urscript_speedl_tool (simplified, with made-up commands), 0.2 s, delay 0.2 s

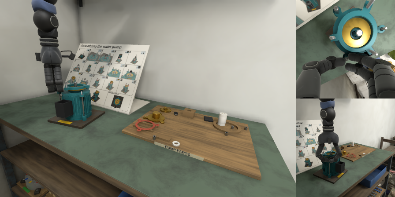R -376 175 600, 0 100 0, 49 0 -87, 2, tips 0 -12 159, 15 15 160, -15 9 160. Base. Camera 303, 1 30 95, 100 -4 0

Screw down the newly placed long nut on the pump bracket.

speedl(in_tool([0.000, -0.017, -0.001, 0.00, -0.01, 1.83]), a=5)
rq_move(254)
set_thumb([0.000, 0.022, -0.008])
set_index([0.000, -0.010, -0.005])
set_middle([0.000, -0.021, -0.006])
set_base([0.000, 0.000, 0.00])
